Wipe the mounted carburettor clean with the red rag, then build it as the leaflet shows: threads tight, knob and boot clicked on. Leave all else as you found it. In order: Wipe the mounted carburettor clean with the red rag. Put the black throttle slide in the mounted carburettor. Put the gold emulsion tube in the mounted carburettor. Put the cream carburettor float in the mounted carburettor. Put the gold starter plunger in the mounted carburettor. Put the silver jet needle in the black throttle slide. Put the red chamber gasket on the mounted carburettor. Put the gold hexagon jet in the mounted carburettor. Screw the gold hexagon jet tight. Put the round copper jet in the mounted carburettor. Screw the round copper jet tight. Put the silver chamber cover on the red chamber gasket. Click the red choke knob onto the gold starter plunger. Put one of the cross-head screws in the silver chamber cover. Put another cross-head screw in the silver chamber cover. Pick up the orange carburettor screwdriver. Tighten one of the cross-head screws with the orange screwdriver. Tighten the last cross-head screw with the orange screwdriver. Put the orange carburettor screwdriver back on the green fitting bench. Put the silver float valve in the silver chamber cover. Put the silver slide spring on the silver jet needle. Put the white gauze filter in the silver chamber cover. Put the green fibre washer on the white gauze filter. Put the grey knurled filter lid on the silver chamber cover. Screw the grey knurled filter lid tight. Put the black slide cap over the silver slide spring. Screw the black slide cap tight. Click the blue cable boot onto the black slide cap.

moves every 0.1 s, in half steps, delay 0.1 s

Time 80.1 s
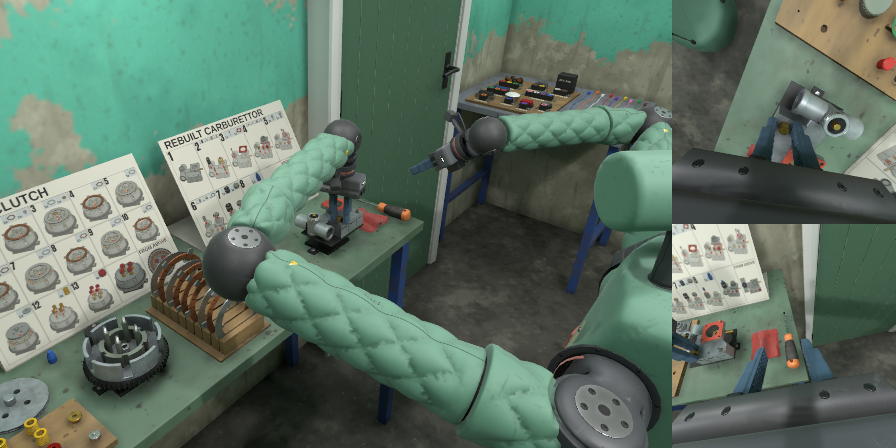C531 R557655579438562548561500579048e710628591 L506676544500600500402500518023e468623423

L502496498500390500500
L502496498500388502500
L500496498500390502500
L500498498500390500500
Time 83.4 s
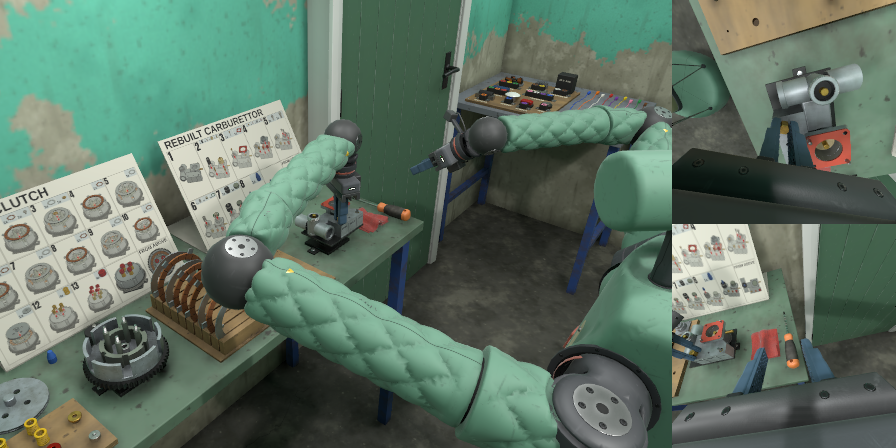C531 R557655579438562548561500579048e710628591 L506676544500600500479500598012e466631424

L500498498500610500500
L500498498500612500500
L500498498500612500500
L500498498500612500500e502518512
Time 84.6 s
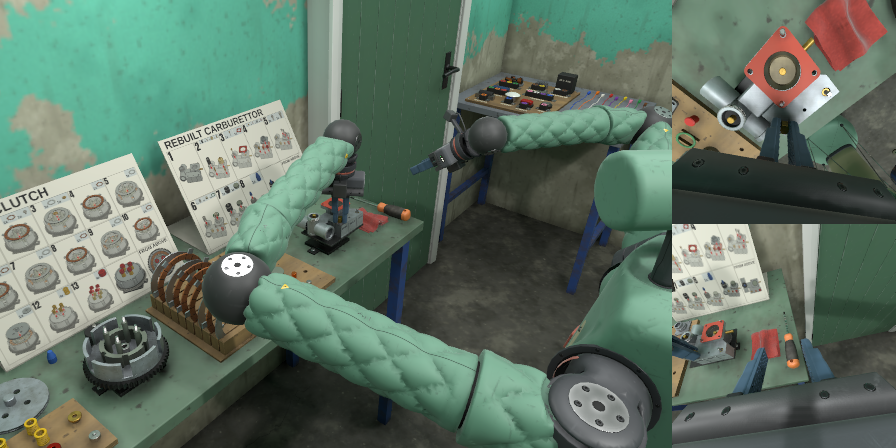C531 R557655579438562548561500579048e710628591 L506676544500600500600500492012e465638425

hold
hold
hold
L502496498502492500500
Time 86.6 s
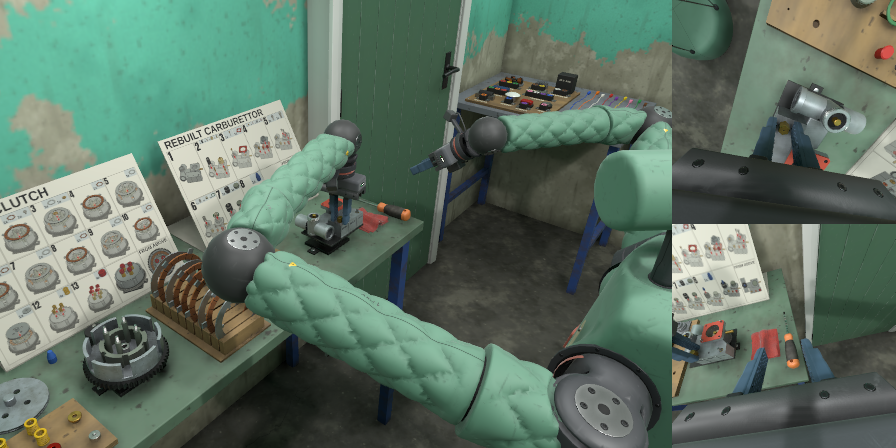C531 R557655579438562548561500579048e710628591 L506676544500600500404500528022e467624423

L500496498502390500500
L502496498500390500500
L502496498500390500500
L500498498500390500500
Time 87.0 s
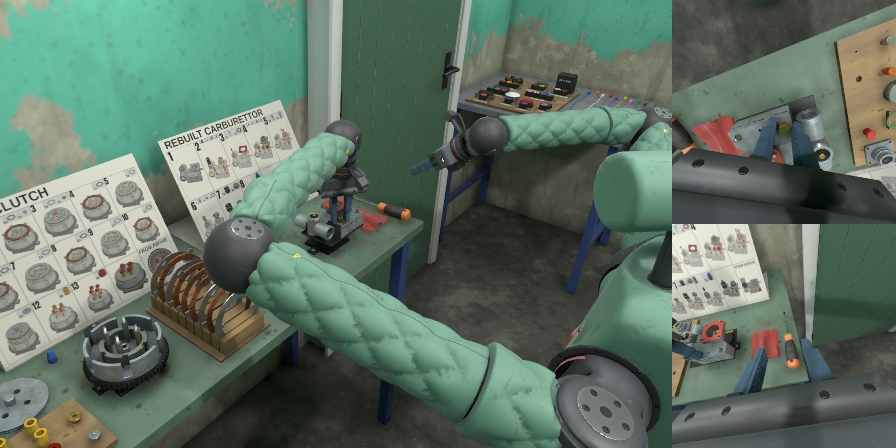C531 R557655579438562548561500579048e710629591 L506676544500600500415500447022e469618423

L499498496500390500500e512474508
L499496496500390500500
L502496498500388500500
L502496498500390500500
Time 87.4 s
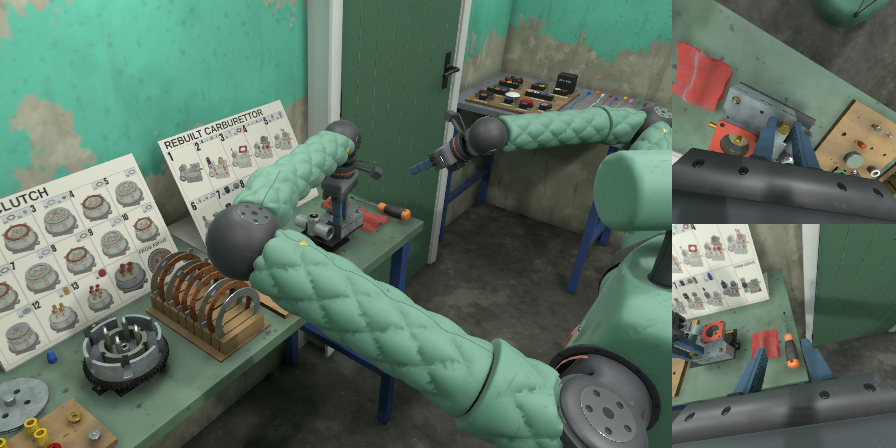C531 R557655579438562548561500579048e710628591 L506676544500600500482500402022e471611422

L500496498500394500478
L502496498500428500500
L501498496500472500500
hold
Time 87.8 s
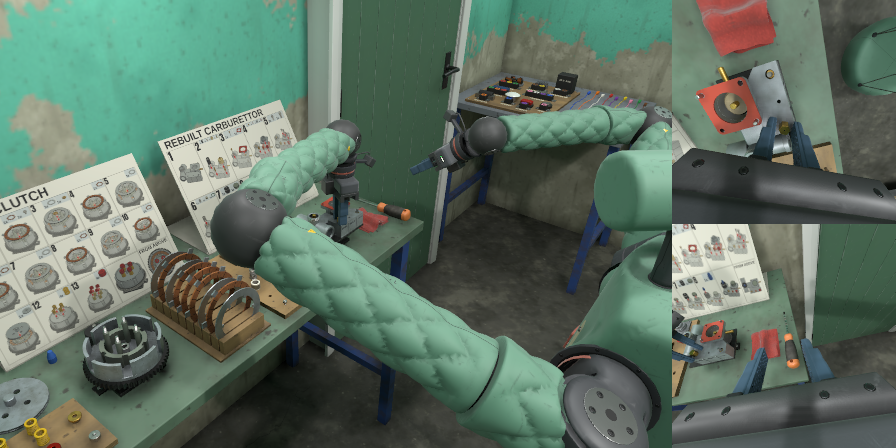C531 R557655579438562548561500579048e710628591 L506676544500600500543500410013e473607422

hold
hold
hold
L500496498500522500500
L500496498500550500500
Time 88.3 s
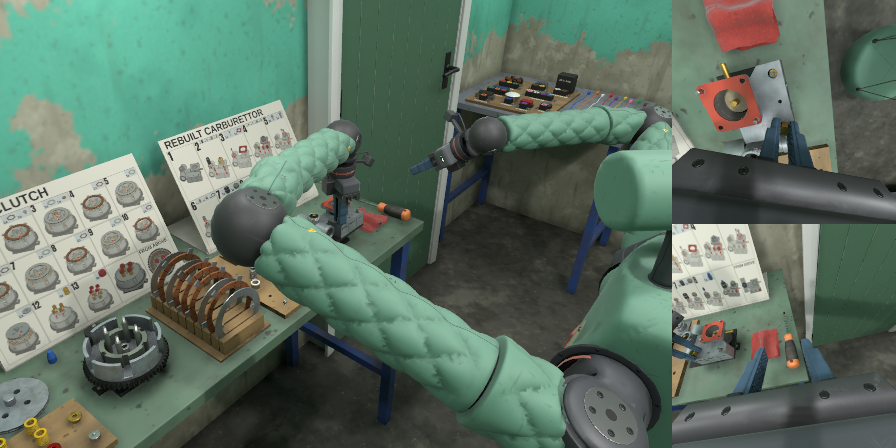C531 R557655579438562548561500579048e710628591 L506676544500600500542500409012e473608422

L500496498500578500500e494528511
L500498498500600500500
L500498498502612500500
L500498498502612500500
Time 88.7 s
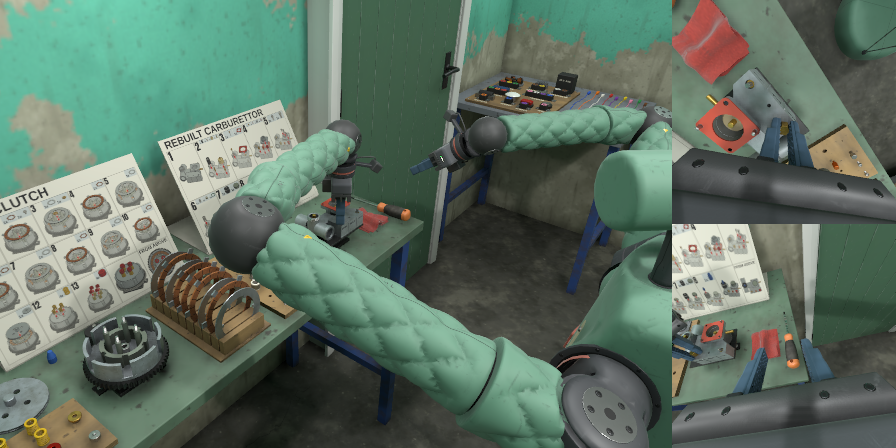C531 R557655579438562548561500579048e710628591 L506676544500600500481500402012e470614422

L500498498500612500500
L500498498500612500500e496530511
L500498498502610500500
L500498498502610500500
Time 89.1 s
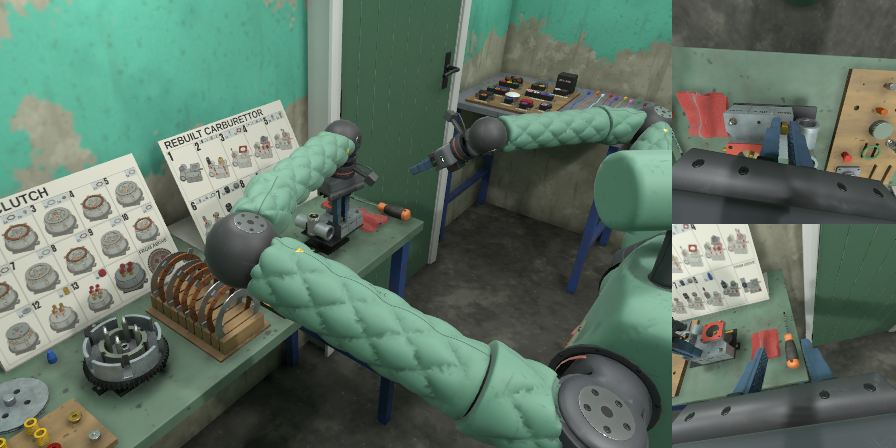C531 R557655579438562548561500579048e710628591 L506676544500600500414500449012e469619423

L500498498502612500500
L500498498502612500500
L500498498500610500500
L500498498500612500500e498528513
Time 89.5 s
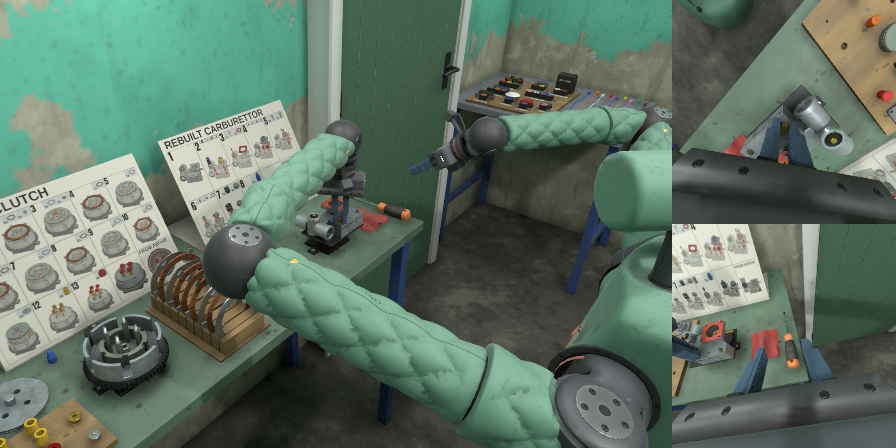C531 R557655579438562548561500579048e710628591 L506676544500600500405500530012e467626424

L502498498502610500500
L502498498500612500500
L502498498500612500500
L502498498500612500500e500526510
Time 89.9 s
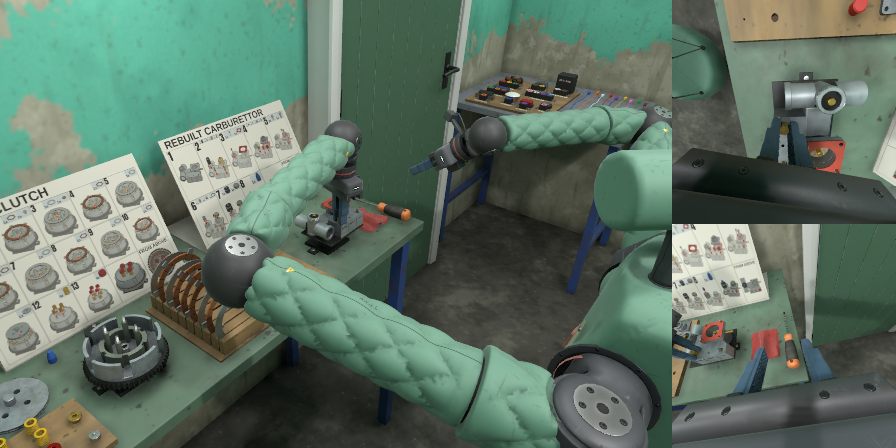C531 R556655579438562548561500579048e710628591 L506677544499600500458500591012e466630424

L502498498500610500500
L502498498500614498500
L502498498500612500500e500524510
L502498498500610500500
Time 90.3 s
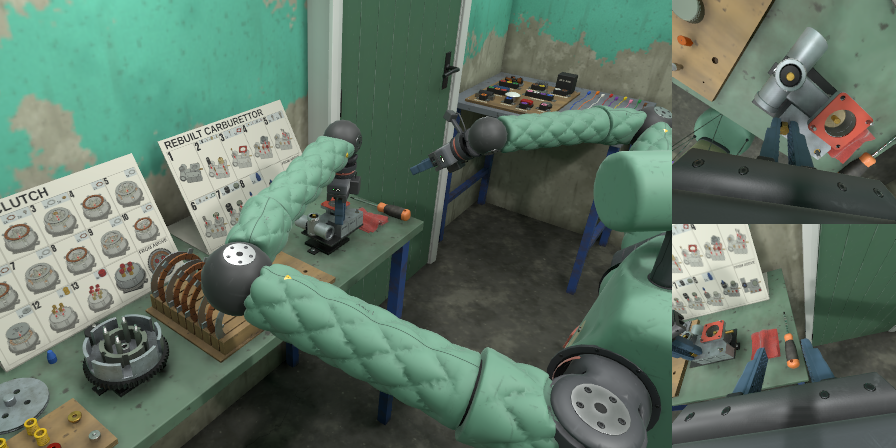C531 R557655579438562548561500579048e710628591 L506677544500600500540500592012e466634425

L502498498500610500500
L502498498500610500500
L502498498500612500500e502520510
L502498498500602500500
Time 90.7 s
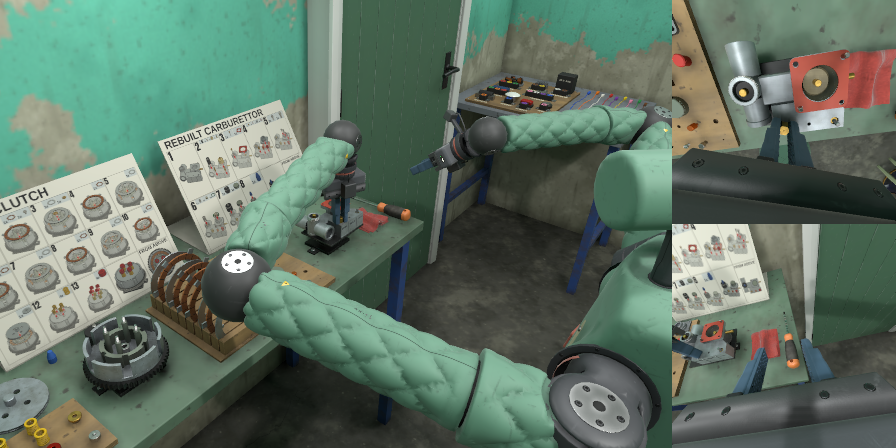C531 R557655579438562548561500579048e710628591 L506677544500600500595500532012e465637425

L499498496500566500500
L499498496500526500500
hold
hold
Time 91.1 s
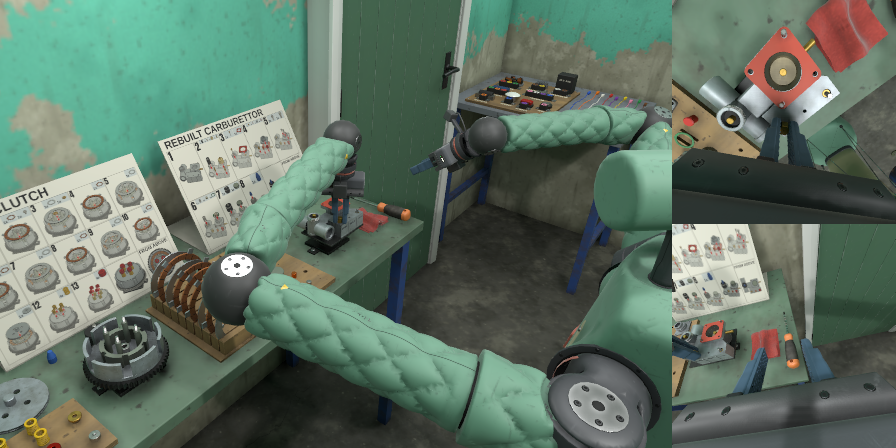C531 R557655579438562548561500579048e710628591 L506677544500600500600500492012e465638425

L502498498500498500510
hold
hold
hold
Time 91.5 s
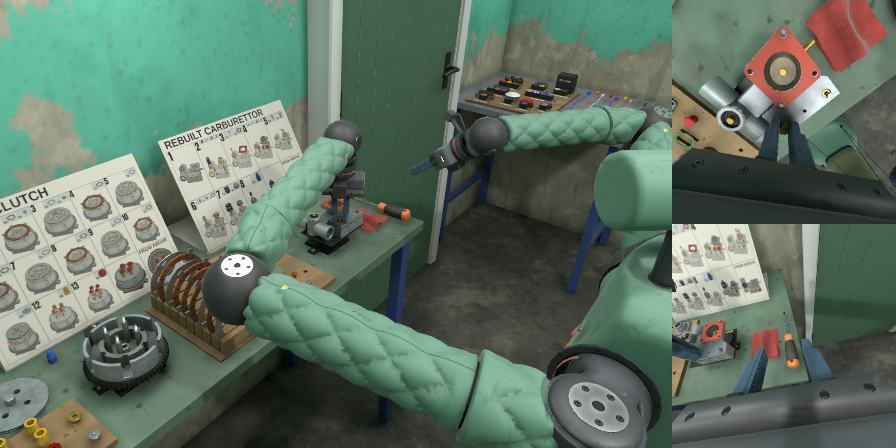C531 R556655579438562548561500579048e710628591 L506677544500600500600500493022e465638425

L499496496500492500500
L499496496500454500500
L500496498500414500500
L502498498500394500500e505488507
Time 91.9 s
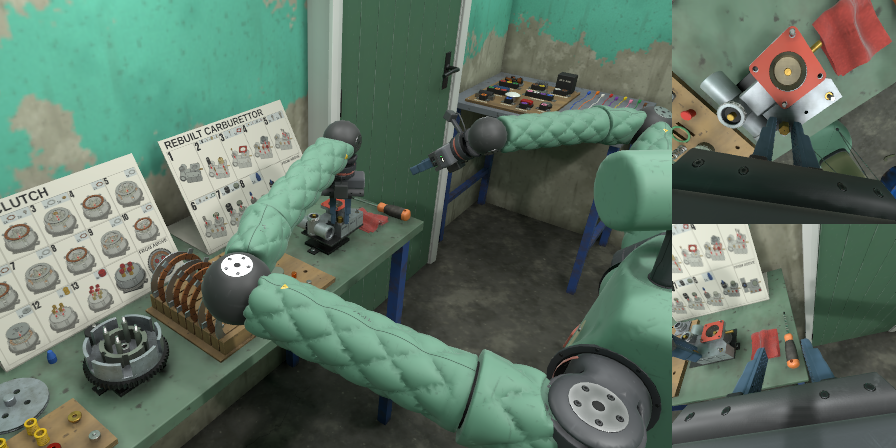C531 R557655579438562548561500579048e710628591 L506677544500600500599500517022e465638425

L502498498500390500500
L499496496500392500500
L500496498502392500500
L500498498502388500500
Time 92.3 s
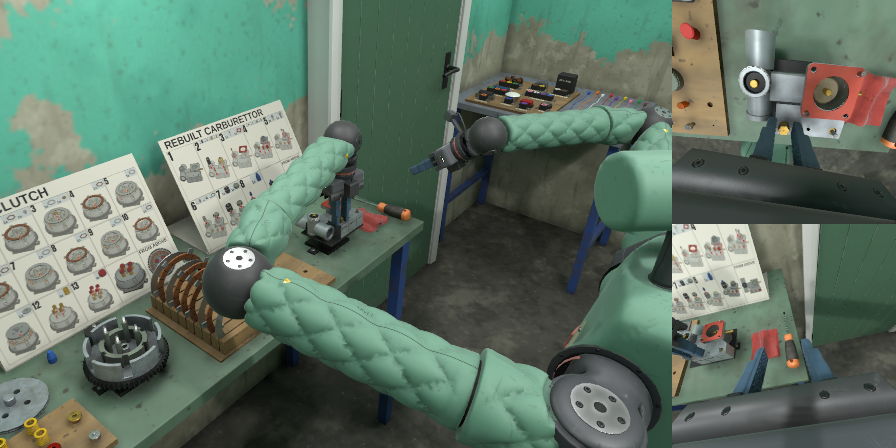C531 R557655579438562548561500579048e710628591 L506677544500600500556500583022e466634425

L501498496500386500500e505488507
L501496496500388500500
L502496498500390500500
L500498498500392500500e508484509
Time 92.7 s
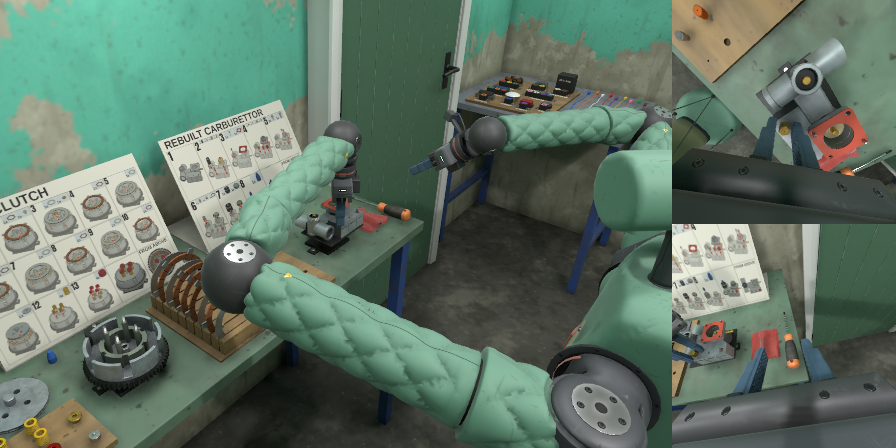C531 R557655579438562548561500579048e710628591 L506677544500600500475500597022e466630424

L500498498500390500500
L499496496500388500500
L499496496502390500500
L502496498500390500500
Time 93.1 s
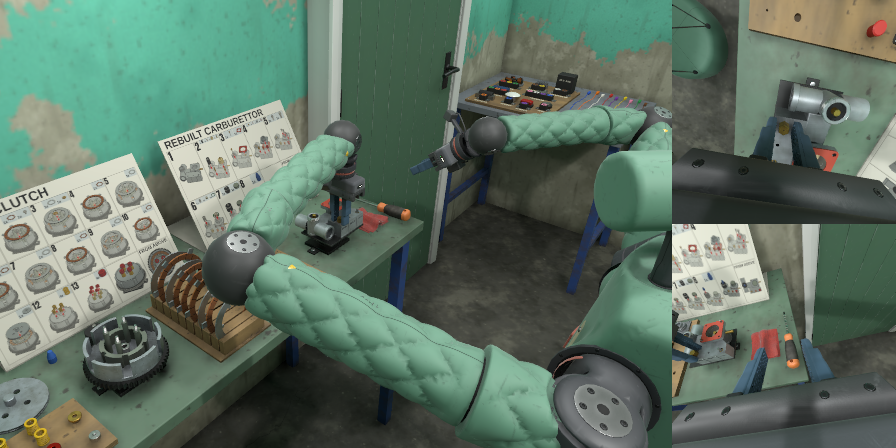C531 R557655579438562548561500579048e710628591 L506677544500600500411500546022e467626423

L502498498500390500500e510478508
L502496498500390500500
L499496496500390500500
L500496498500390500500
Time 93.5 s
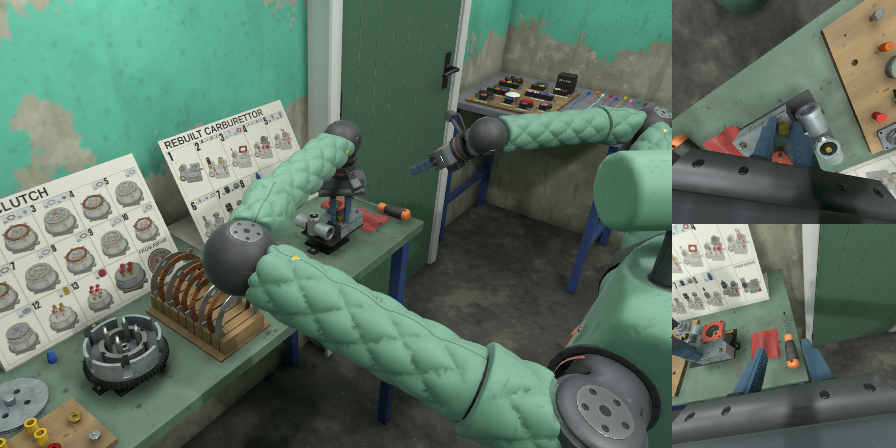C531 R557655579438562548561500579048e710628591 L506677544500600500406500466022e469620423

L500498498500390500500
L501498496500388500500
L501496496500390500500e514472510
L502496498500392500500
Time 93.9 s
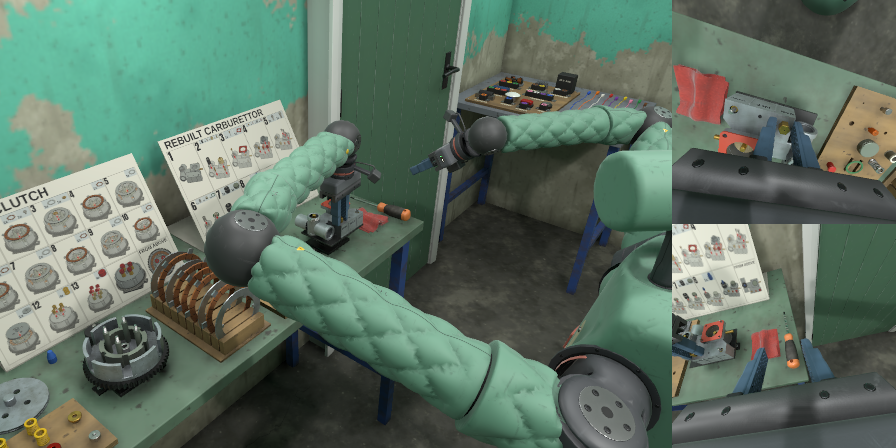C531 R556655579438562548561500579048e710628591 L506677544500600500462500407022e470614422

L502496498500392500500
L500498498500392500478
L500496498500426500500
L501496496500470500500
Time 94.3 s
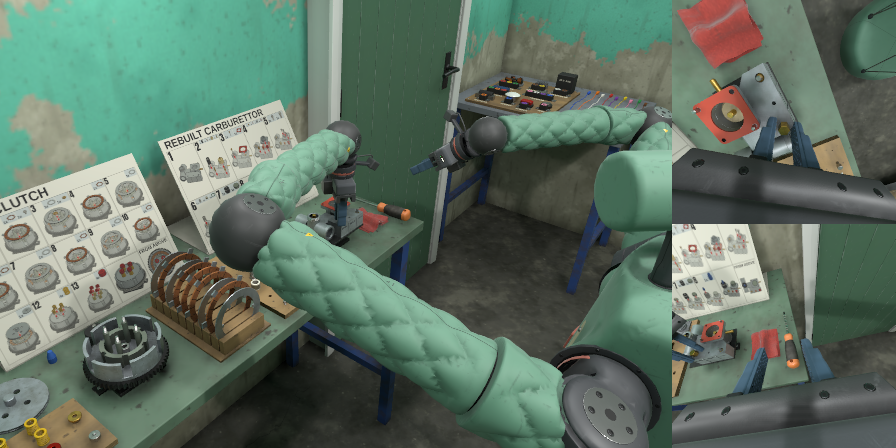C531 R557655579438562548561500579048e710628591 L506677544500600500539500408018e473608422

hold
hold
hold
hold
L500498498500524500500
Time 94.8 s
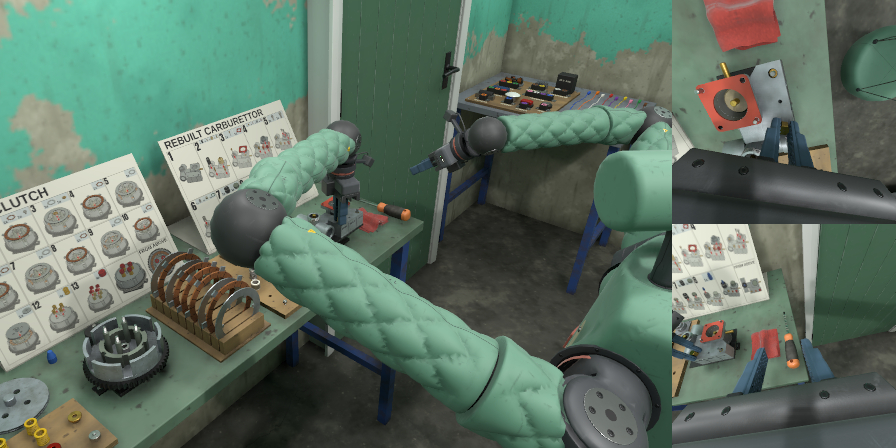C531 R556655579438562548561500579048e710628591 L506677544500600500544500410012e473607422

L500498498500550500500
L500498498500578500500
L500498498500600500500
L502498498500610500500
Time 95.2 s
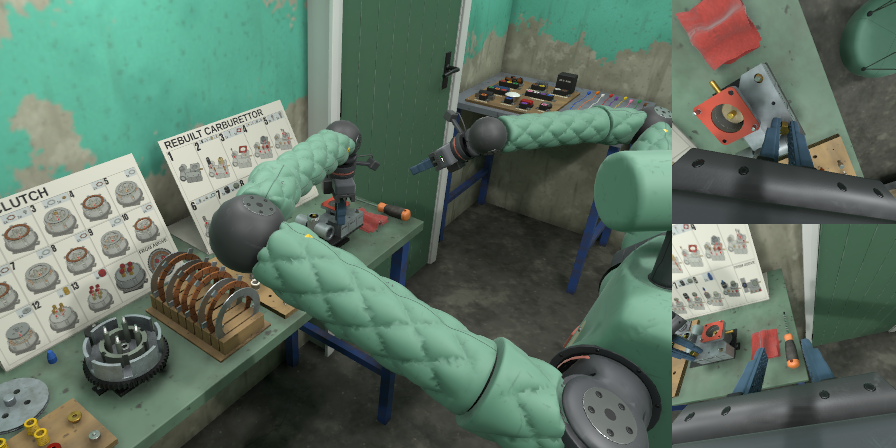C531 R557655579438562548561500579048e710628591 L506677544500600500501500400012e471613422

L502498498502612500500e494532513
L502498498502614500500
L500498498500612500500
L500498498500612500500
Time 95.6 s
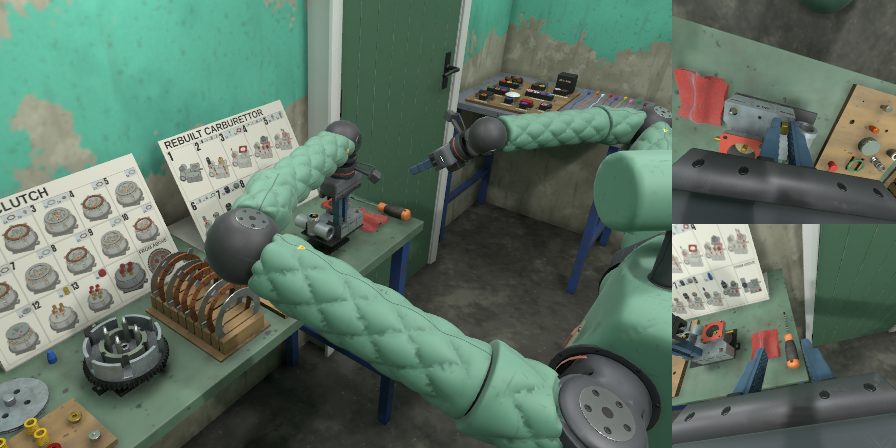C531 R557655579438562548561500579048e710628591 L506677544500600500426500433012e469619423

L500498498502612500500
L500498498502612500500
L500498498502612500500
L500498498500612500500e498528511
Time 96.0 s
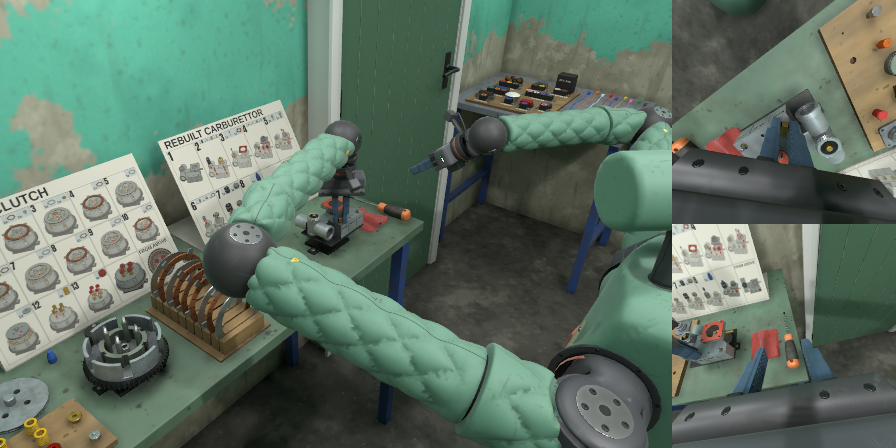C531 R557655579438562548561500579048e710628591 L506677544500600500401500510012e467625423

L500498498500614500500
L500498498502612500500
L500498498500614500500
L500498498500612500500e500524512
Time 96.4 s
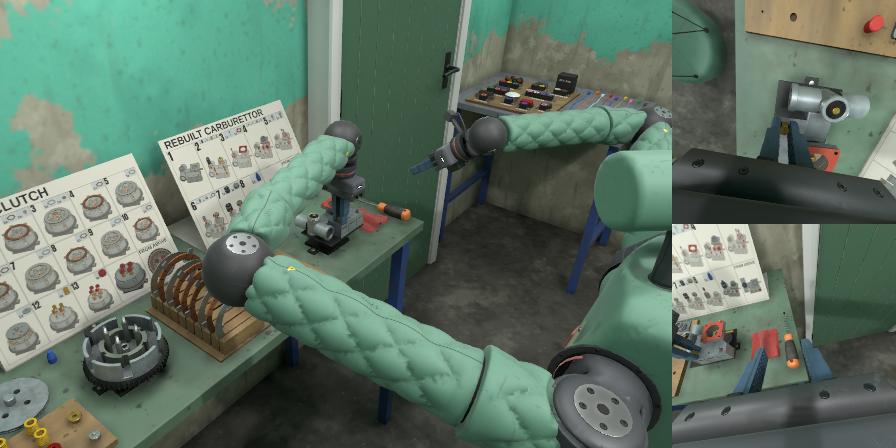C531 R557655579438562548561500579048e710628591 L506677544500600500442500581012e466630424

L500498498500612500500
L500498498500610500500
L500498498500610500500
L500498498500608500500
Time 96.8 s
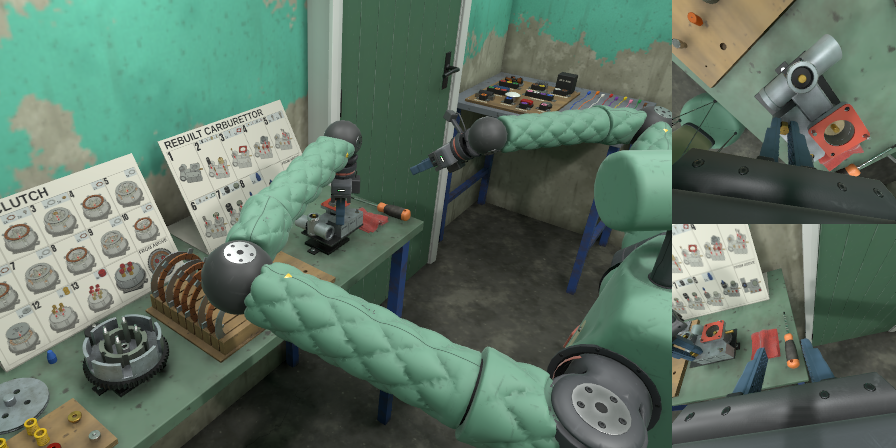C531 R557655579438562548561500579048e710628591 L506677544500600500522500598012e466634425

L500498498500606500500e502518510
L500498498500604500500
L500498498500572500500
L502498498500532500500
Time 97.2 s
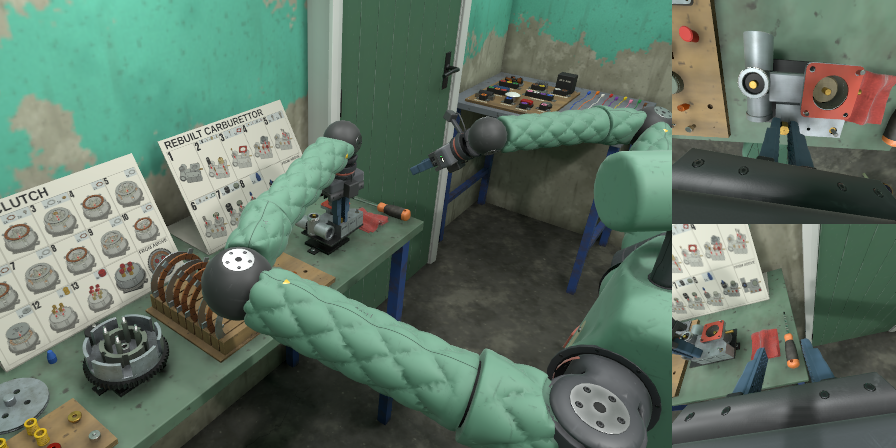C531 R557655579438562548561500579048e710629591 L506677544500600500583500556013e466636425

L501498496
hold
L502496498500500500500
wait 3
L501496496500500500510
L501496496500500500509
hold
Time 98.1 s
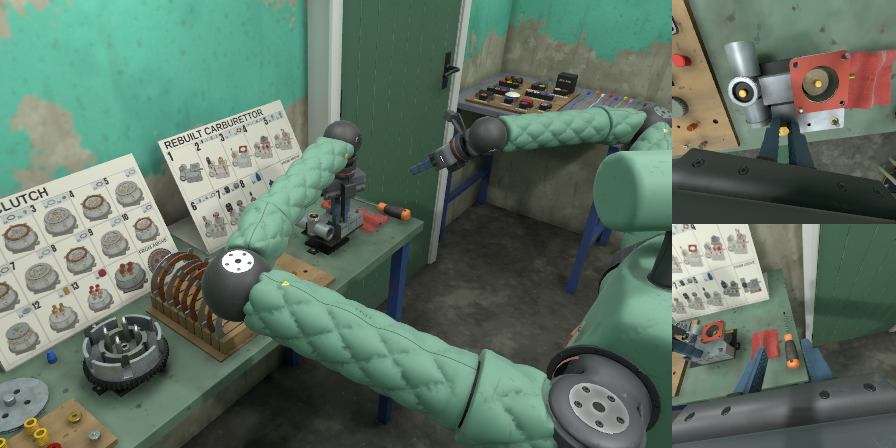C531 R556655579438562548561500579048e710629591 L506677544500600500586500551013e466636425

hold
hold
hold
L500498498
hold
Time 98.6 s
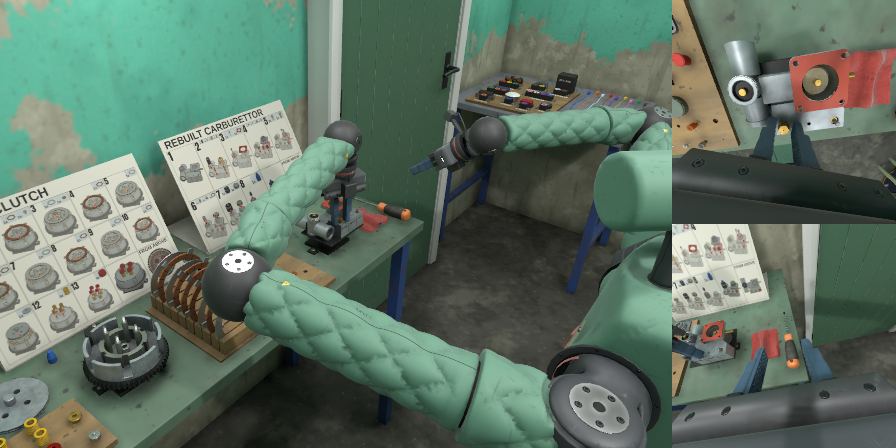C531 R557655579438562548561500579048e710629591 L506677544500600500586500551022e466636425

hold
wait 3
L499496496
L499496496500502500500
hold
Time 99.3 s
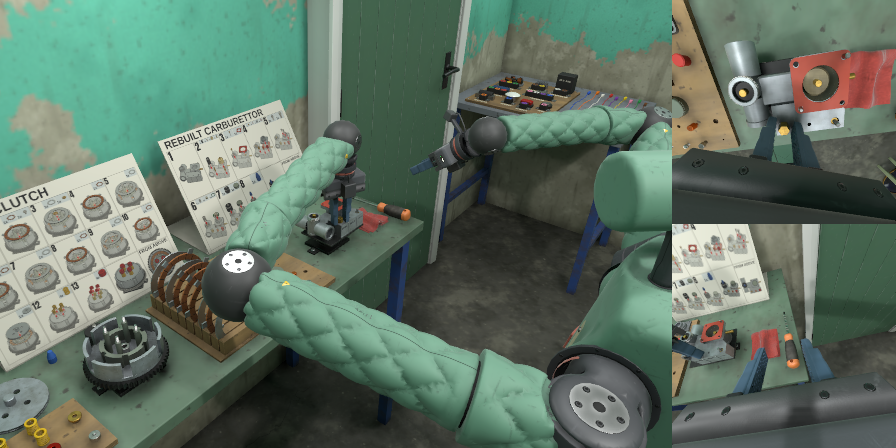C531 R557655579438562548561500579048e710629591 L506677544500600500586500550022e466636425

hold
L501486496
L501474494
L496456489
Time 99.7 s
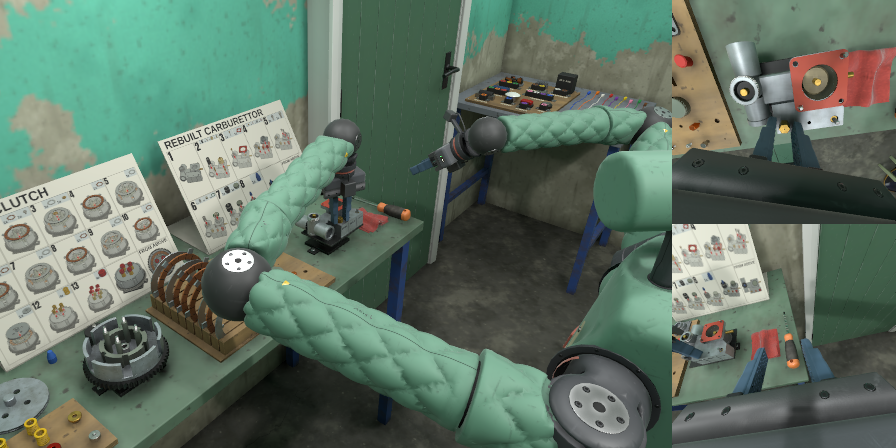C531 R556655579438562548561500579048e710629591 L506674544500600500587500550022e466635425

L489446482500494500500
L481462471502472500500
L475488460500448500500
L465510449500428500500
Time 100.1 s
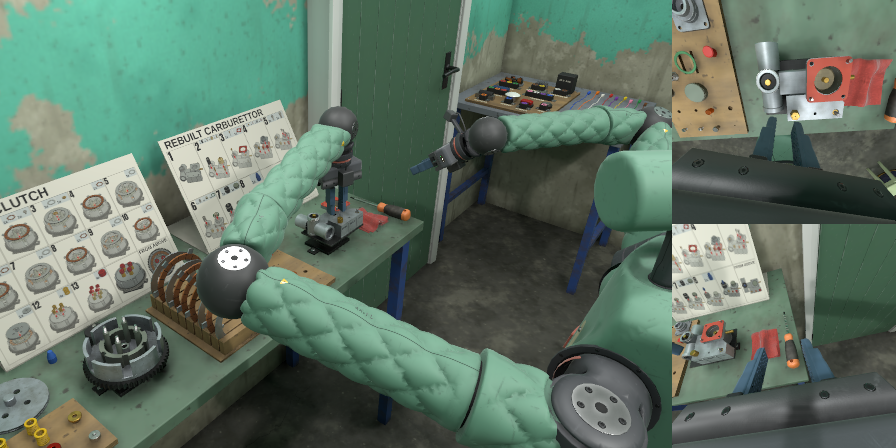C531 R557655579438562548561500579048e710628591 L502667538500600500574500567022e464632419

L459522440500412500500
L454528433500406500500e476510431
L453530429500408500500e480504432
L451530427500406500500
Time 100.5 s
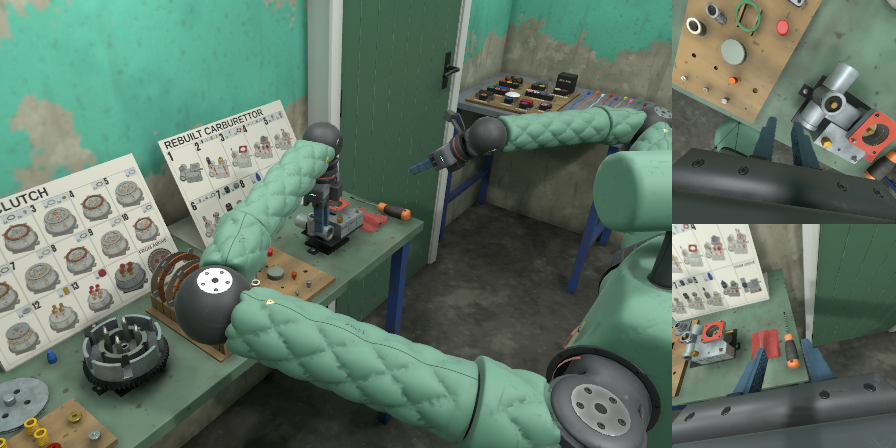C531 R556655579438562548561500579048e710629591 L492673525500600500517500599022e459632403

L450532426500404500500
L451530429500404500500
L457528439500412500500
L472524458500444500500
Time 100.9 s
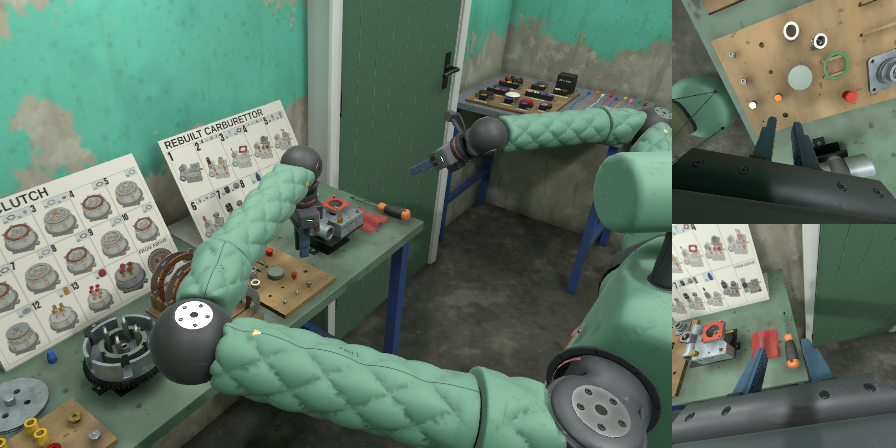C531 R556655579438562548561500579048e710629591 L482681510500600500449500586022e455635387

L485524474500472500500
L494514489
hold
hold
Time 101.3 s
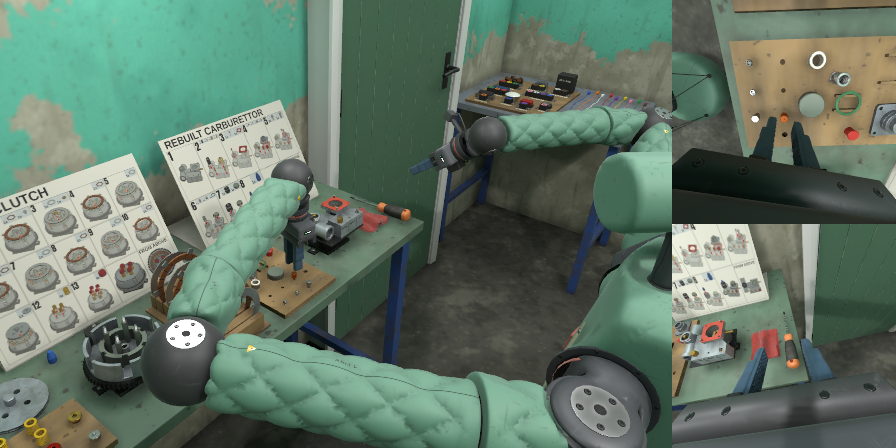C531 R557655579438562548561500579048e711629591 L480684507500600500439500579022e455636383

hold
L501514496e499506508
L499530496
L500534498
L500530498
